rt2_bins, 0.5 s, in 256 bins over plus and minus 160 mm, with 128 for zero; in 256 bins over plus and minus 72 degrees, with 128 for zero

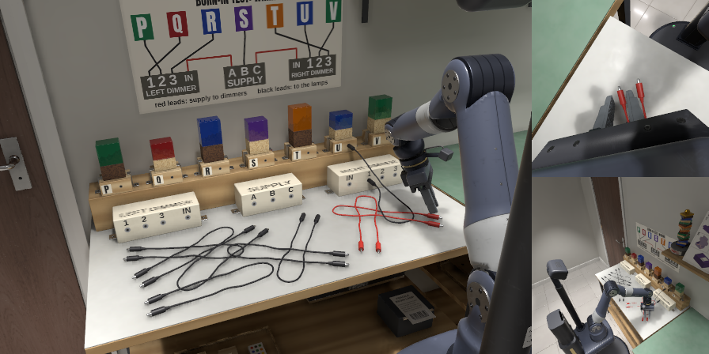R 464 -172 39, -28 -32 -91, -75 66 0, 24. Base. Camera -345 546 621, 86 -28 -43, -33 -94 -5

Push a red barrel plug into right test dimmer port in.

0 128 128 114 128 128 128 255 128 128 128
